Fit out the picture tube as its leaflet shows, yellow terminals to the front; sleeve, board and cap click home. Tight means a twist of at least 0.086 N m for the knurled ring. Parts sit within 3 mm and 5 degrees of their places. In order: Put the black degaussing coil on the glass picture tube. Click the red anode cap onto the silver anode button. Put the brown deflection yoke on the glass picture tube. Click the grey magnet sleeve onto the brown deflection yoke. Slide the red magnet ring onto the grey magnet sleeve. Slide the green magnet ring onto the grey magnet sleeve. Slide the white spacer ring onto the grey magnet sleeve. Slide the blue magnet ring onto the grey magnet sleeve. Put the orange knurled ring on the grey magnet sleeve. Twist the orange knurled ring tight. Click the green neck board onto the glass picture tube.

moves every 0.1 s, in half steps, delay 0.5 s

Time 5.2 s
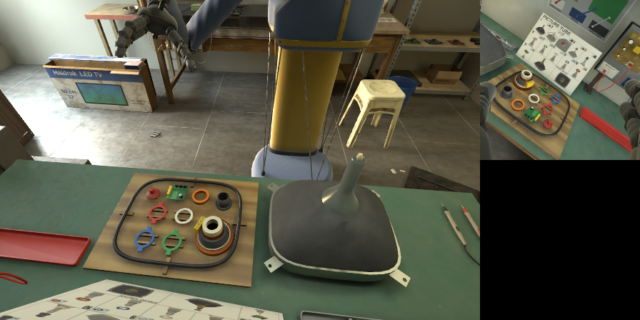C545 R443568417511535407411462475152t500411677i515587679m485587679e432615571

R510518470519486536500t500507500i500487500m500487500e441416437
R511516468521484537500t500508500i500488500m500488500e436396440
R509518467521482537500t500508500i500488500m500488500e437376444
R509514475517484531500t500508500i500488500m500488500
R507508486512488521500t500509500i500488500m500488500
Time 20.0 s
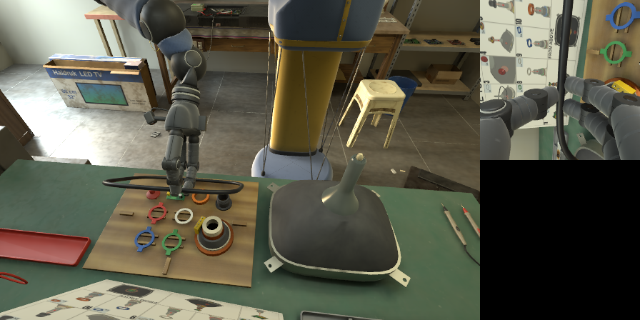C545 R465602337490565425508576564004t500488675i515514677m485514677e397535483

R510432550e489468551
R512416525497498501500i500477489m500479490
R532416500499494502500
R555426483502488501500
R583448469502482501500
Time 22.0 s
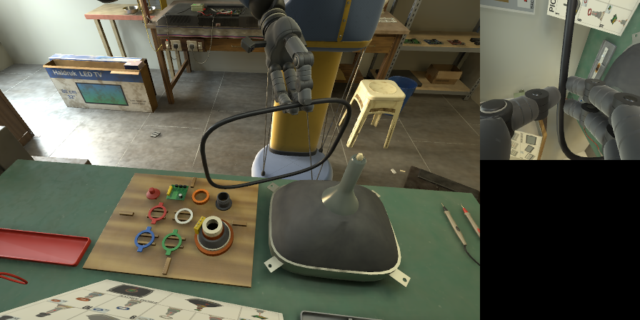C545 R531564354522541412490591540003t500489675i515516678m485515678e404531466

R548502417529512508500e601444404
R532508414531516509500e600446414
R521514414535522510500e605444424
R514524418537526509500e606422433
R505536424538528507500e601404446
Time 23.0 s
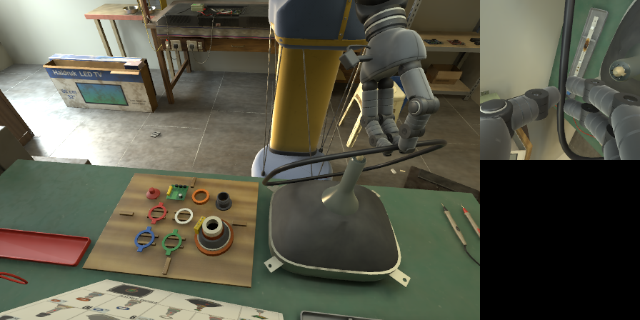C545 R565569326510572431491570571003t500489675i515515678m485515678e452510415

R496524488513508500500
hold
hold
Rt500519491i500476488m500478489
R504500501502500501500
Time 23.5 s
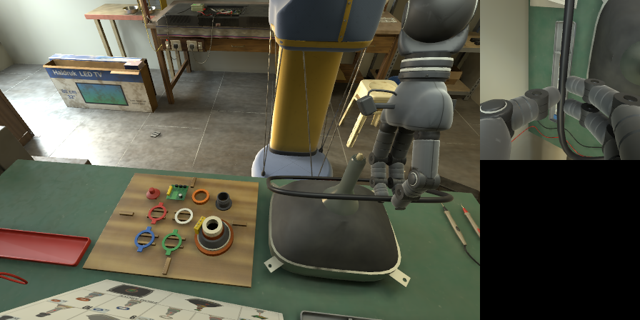C545 R562585311495589454508546588003t500489675i515515678m485515678e474492406

R508524496509498499500
R509550493516498497500
R508566494520498496500
R506566500520498498500
R506562506520498498500
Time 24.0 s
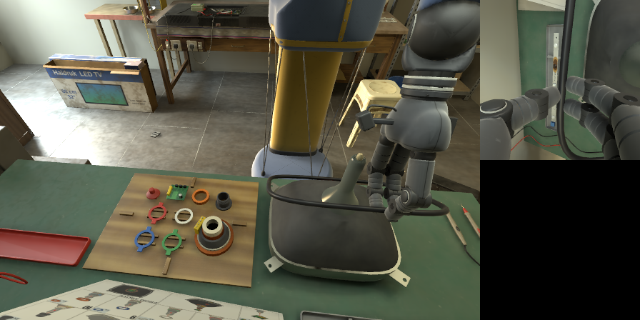C545 R561588310494591459512541590003t500489675i515515678m485515678e477491405

R506558508518500498500e532526488
R503554503515500499500e541512487
R501552496517500500500e550514485
R499550485522500499500e563520484
R500548477524500498500e588520480
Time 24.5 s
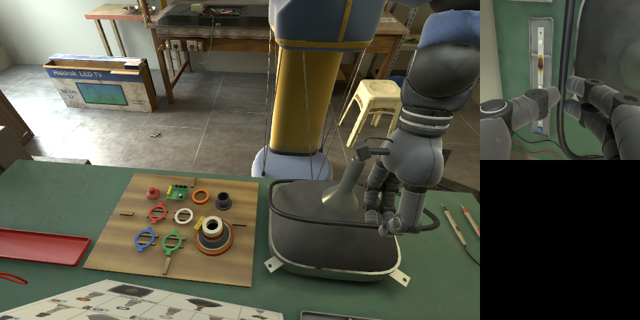C545 R562602308497596472511528595003t500489675i515515678m485515678e483499401

R499540472524500498500e603530478
R500534477524500498500e608544480
R498530482524500498500e620548483
R496528486522500499500e637548488
R495528490519500500500e649562497
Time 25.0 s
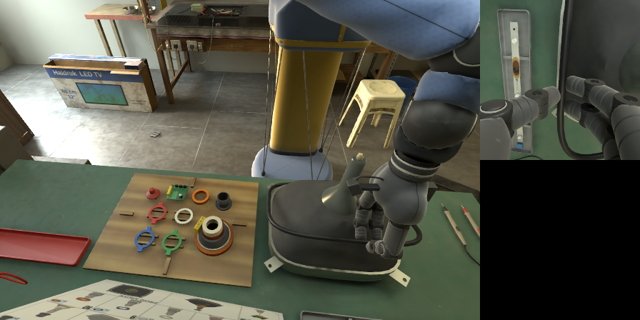C545 R562617308499599488511512599003t500489675i515515678m485515678e494504398

R501516490515500499500t500514494i500481491m500483492e650572506
R508504496t500505498i500493497m500494497e606558507
R508494501t500499500i500501500m500501500e553532506
Rt500497500i500501499m500501499e522514503
Rt500495500i500501499m500500499
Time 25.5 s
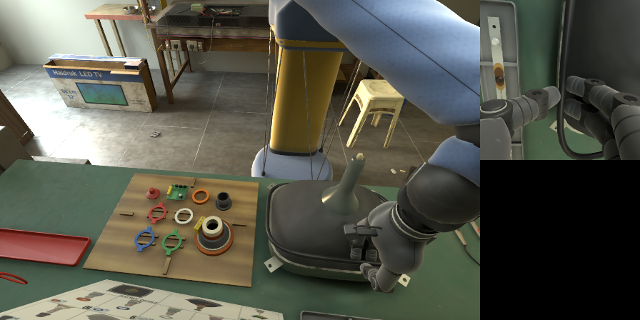C545 R561628302502599511512489599003t500489675i515515678m485515678e521512393

Rt500497500i500500499
Rt500496501i500501500
Rt500496501
Rt500496502i500499500
R499498508
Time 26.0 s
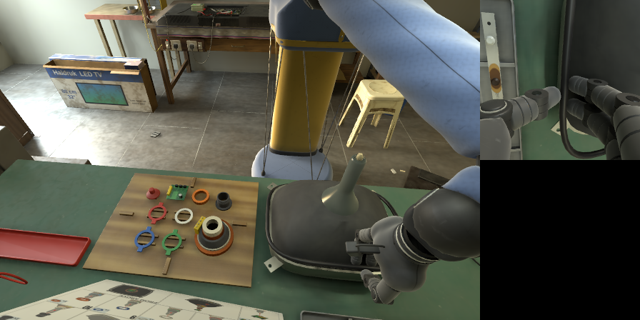C545 R562630300503598518511482598008t500488675i515519679m485519679e539520394

Rt500498501
R501498504498498499500t500497500i500502500m500502500
R501494490496486501500t500497500
R500490477493468502500
R498498482490448505500
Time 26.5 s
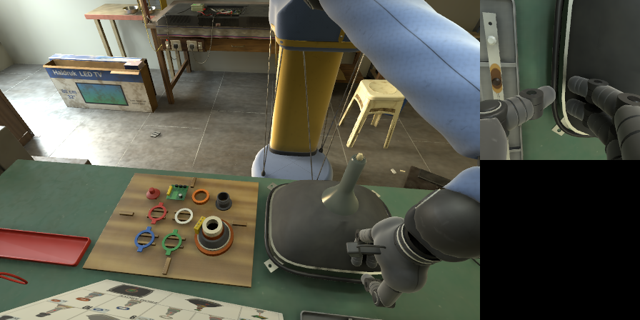C545 R562630300502598517511482598014t500482676i515519678m485518678e540520394

R489506494485432506500
R484510503482426504500e412448493
R486510504480424504500e406470497
R486510504482424504500e410486498
R489512502483424505500e419490502
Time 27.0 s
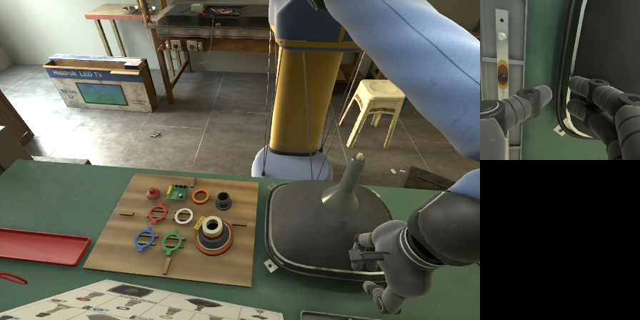C545 R562630297500599515501485599019t500478677i515520678m485520678e544521394

R489512501483424505500e416496505
R489512502482426502500e420496506
R485514501482426502500e423488509
R485518501484430503500
R490532503489450502500
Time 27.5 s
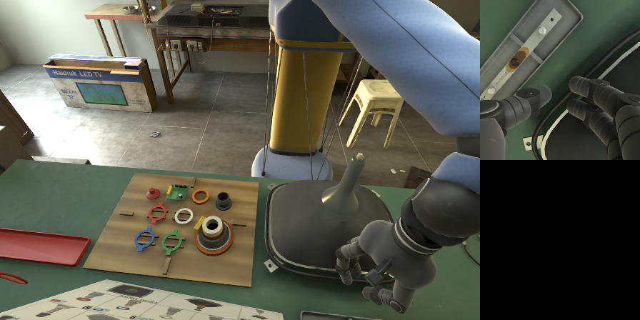C545 R558633295490600498440496580019t500478677i515520678m485520678e523509393

R497540503494472500500e478532501
R499530502e487536500
Re496524499
hold
hold
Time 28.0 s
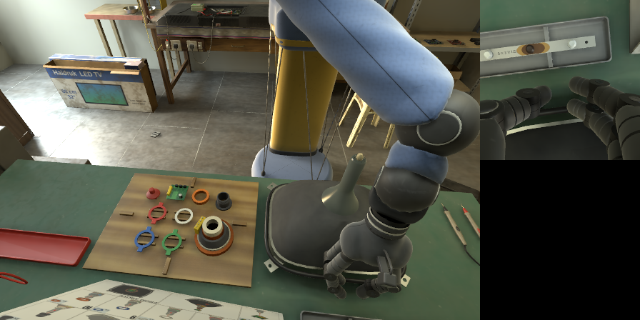C545 R554637294494597478403500524019t500478677i515520678m485520678e503504396

R504496506
R506496508
R505496510
R503494510
R504494508
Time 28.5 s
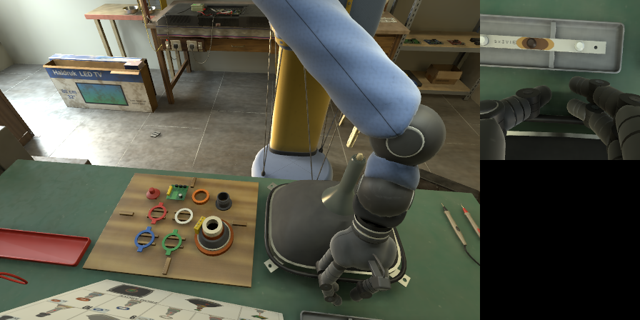C545 R553643294497597475401500512019t500478677i515520678m485520678e500507396

hold
hold
hold
R501468498
R499436496
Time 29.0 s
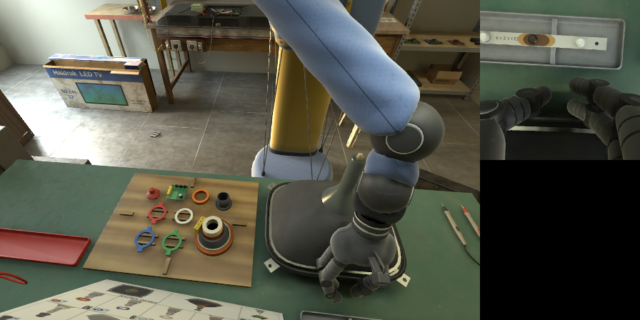C545 R554643296497597474401501512020t500478677i515520678m485520678e499507396

R495410496496500499500
R486408504494500498500
R455430525488500498500
R425462546482502496500
R408484559476502496500
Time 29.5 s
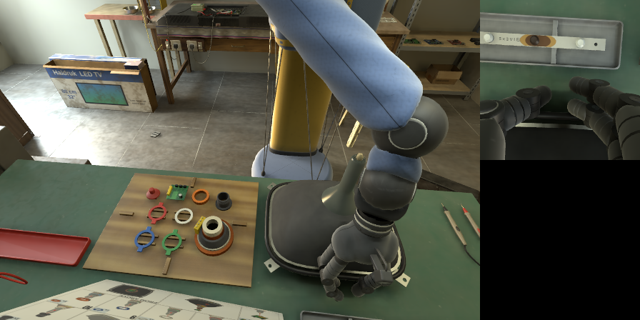C545 R554639295497597474401501512020t500478677i515520678m485521678e498505397

R406494563473502497500
R409498561473504499500
R409502561473504499500e385502562
R409504561476504502500
R409504561480504504500
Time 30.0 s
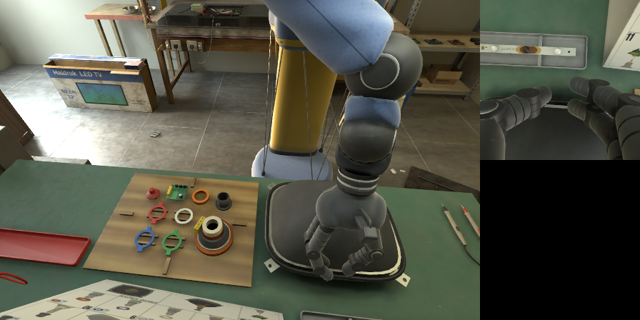C545 R542623301499593464401504513020t500478677i515520678m485521678e481492403

R409506560486506504500e394546569
R408506559494506506500e389570576
R406508558500506506500e405562573
R408508557502506505500e416558572
R410506558502508505500e426540572
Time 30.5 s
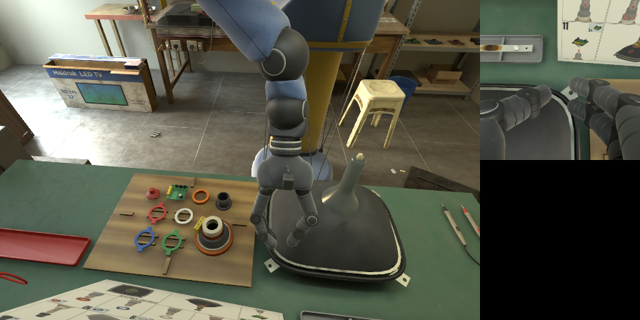C545 R518623317497582443401507514020t500478677i515520678m485521678e450489420

R408506557504508506500
R411506556513506505500
R409506555523506502500
R410504553530506498500
R410502551535506495500e477486535
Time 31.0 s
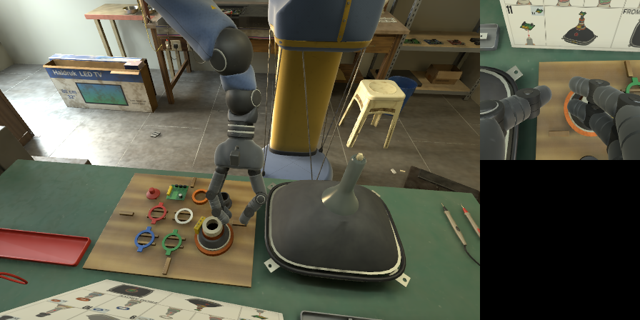C545 R492625332491580440402503519020t500478677i515520678m485521678e424501439

R415502549539506492500
R419502544539504492500e484514522
R419506544539504490500e485526518
R416512547538504488500e492516510
R413516548536504489500e496506505
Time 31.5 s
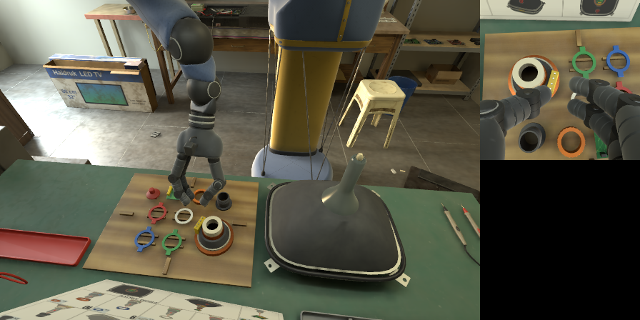C545 R468628347487588455403498524020t500478677i515520678m485521678e411502455

R415522549531502490500e497510503
R431524542522502493500
R449522531512502496500
R475510517
R494500506
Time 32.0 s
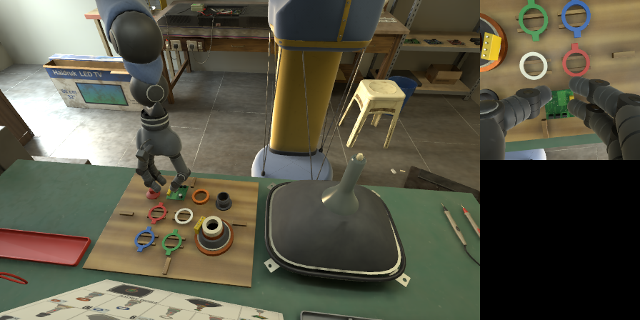C545 R445631360495599486404499527020t500478677i515520678m485521678e406504463

hold
hold
R503522499
R501546496501500503500
R501548498
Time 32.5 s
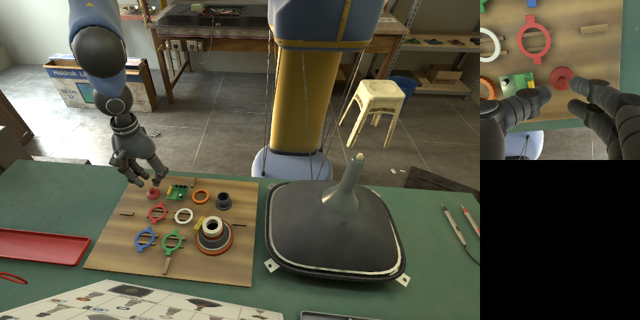C545 R431636368501600500404501528020t500478677i515520678m485521678e404506466

R501530498
R503514503
hold
hold
Rt500504500i500496500m500496500
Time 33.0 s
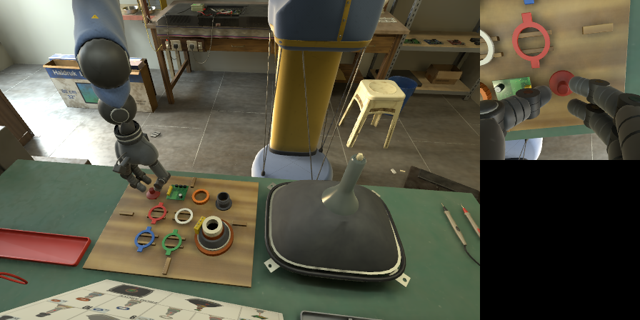C545 R432643368500600501404499528020t500478677i515520678m485521678e405508463

R502496501t500505500i500495500m500495500
Rt500505500i500495500m500495500
Rt500505500i500495500m500495500
Rt500505500i500495500m500495500
Rt500505500i500495500m500495500
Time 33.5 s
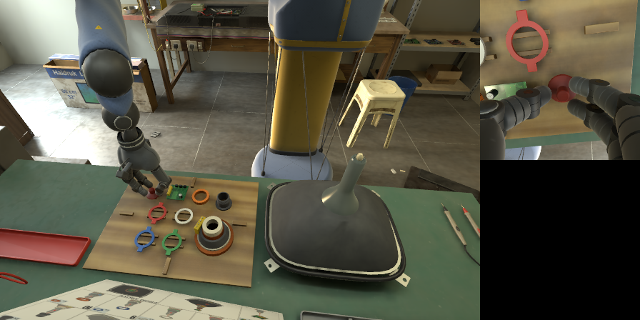C545 R432646368499600500404499528019t500478677i515520678m485520678e406510462

Rt500501500i500494500m500495500
Ri500499500m500494500
Rt500504499i500498499m500498499
Rt500508497i500497498m500498498
Rt500510496i500495497m500496497
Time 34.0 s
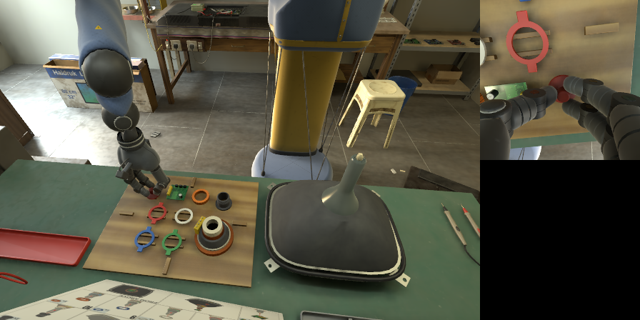C545 R432646367499600500404499528005t500486677i515513678m485513678e406510462

Rt500507497i500495498m500496498
hold
hold
R501486503
R506472502498500499500
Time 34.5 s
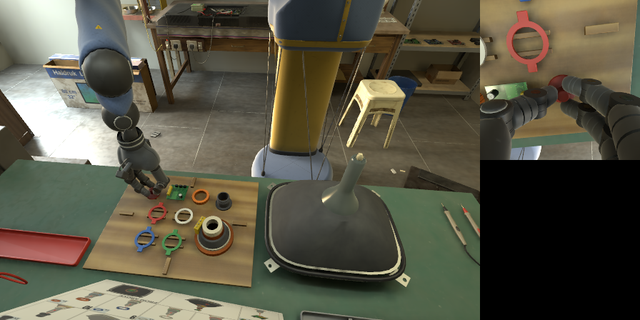C545 R432646367499600500404499528003t500487677i515512678m485512678e406510462

R522450503493500502500i500494498m500495498
R546438508487500506500e486472527
R570444512478500509500t500507497
R588458514469500510500
R595474514466500512500
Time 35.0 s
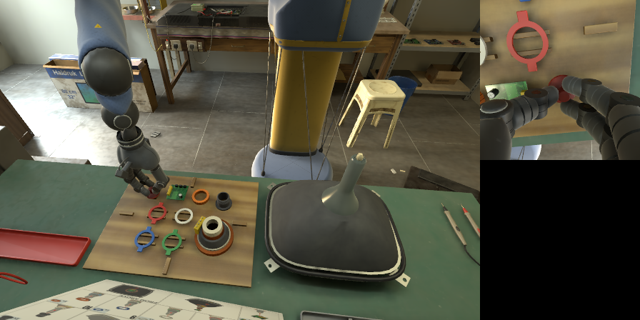C545 R432645368499600500404499528002t500487677i515512678m485511678e406510462

R597482514464500511500t500507497i500493497m500494498
R601486514465500509500t500508497e496510505
R607484516466500507500e503510491
R609482515469500504500e514506473
R611484515476498502500
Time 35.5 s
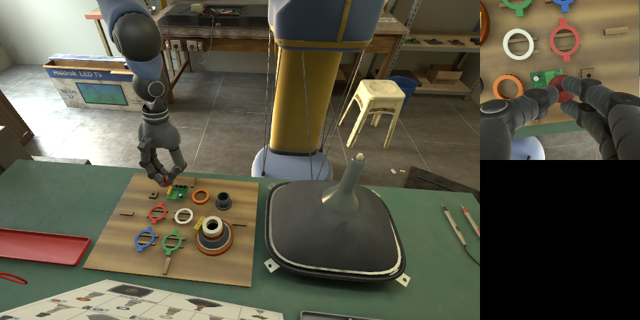C545 R447632369492598481404498529001t500488676i515512678m485511678e402505470

R610482513484498499500
R611480511489498494500
R610484513495498490500e537496443
R610482513499496489500e542490440
R611478511499496491500e547492438
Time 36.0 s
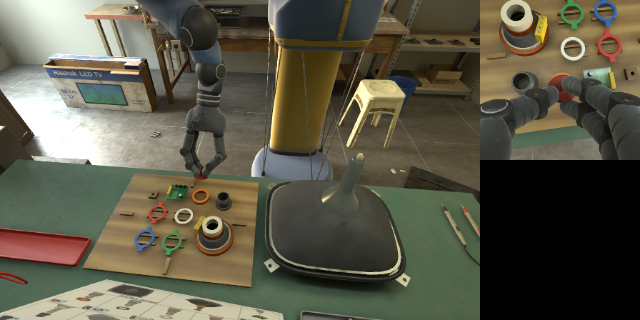C545 R474629372485587454404500529001t500488676i515511678m485511678e403506468

R610480513498498493500e551496437
R610482513494498494500e560496432
R610482513489498496500e573492424
R602484512484500499500e581508420
R595486512482500502500e593518416
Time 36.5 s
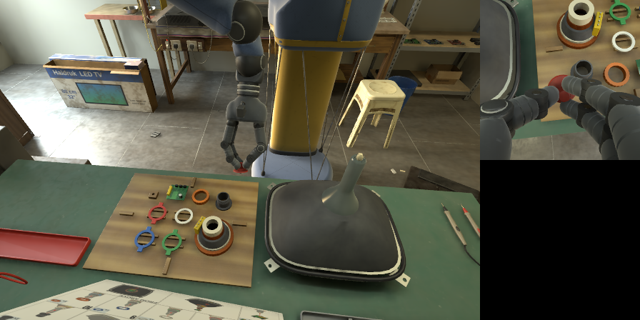C545 R503624374492585448404507527001t500488676i515511678m485511678e413505452

R583490512482500504500e603510417
R571490510483502505500e612498420
R564490510483502505500e622494424
R563492509483502505500e633490428
R559494508487502506500e643468435
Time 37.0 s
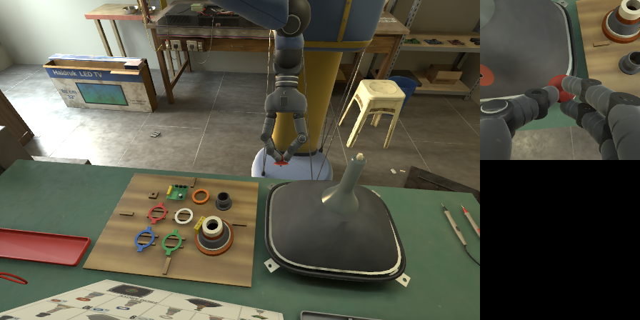C545 R530620376496580440404514525001t500488676i515511678m485511678e432503430

R556494504490502505500e652444447
R552492503492502504500e655432461
R551494505492502504500e652436470
R546502497494502504500e631450482
R534516480e583468493
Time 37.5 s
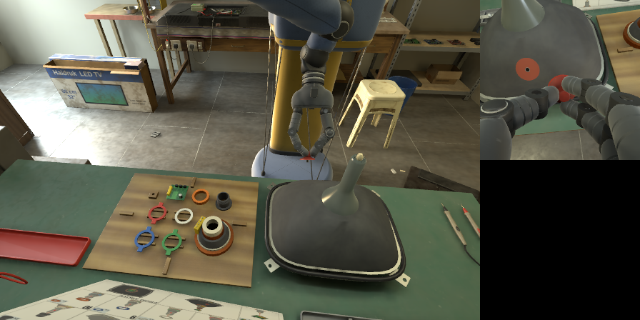C545 R548618378494570429404514523001t500488676i515511678m485511678e463502409

R520522473e534484499
R508512484e502494501
hold
hold
hold
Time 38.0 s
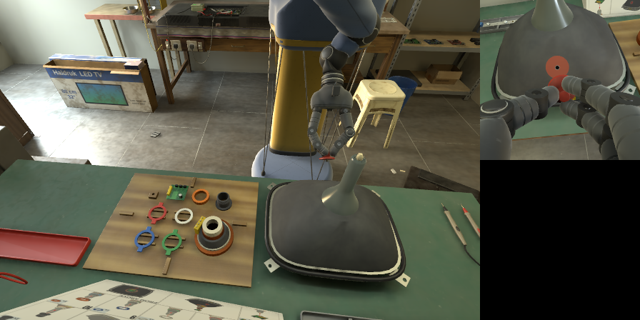C545 R561618377491565424404513523001t500488676i515511678m485511678e504487398

hold
hold
R503500503
hold
hold
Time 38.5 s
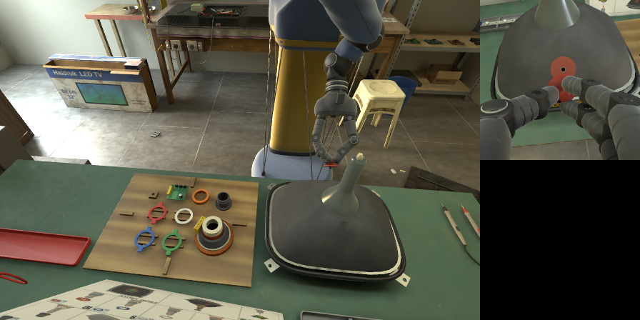C545 R562621374491565425404513523001t500488676i515511678m485511678e510484398

hold
R499494485499504502500e511480504
R495492466500508506500e532462507
R497498461500506506500e517474506
R498506470501504504500
R496508480
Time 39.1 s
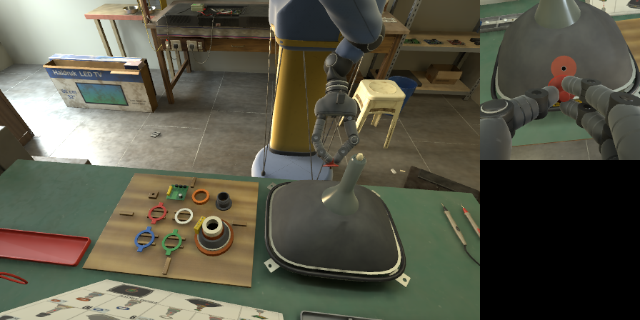C545 R562621374490565425404513523001t500488676i515511678m485511678e510484398

R498506489
R500504494
R503502497
R504500499
hold
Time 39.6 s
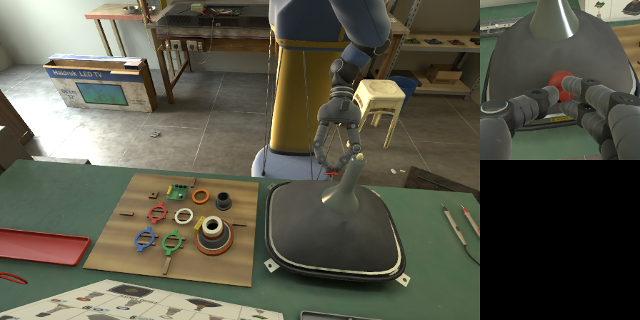C545 R561622366485564425404509528001t500488676i515511678m485511678e515480399

R502498501
hold
hold
R503500499
R501504496
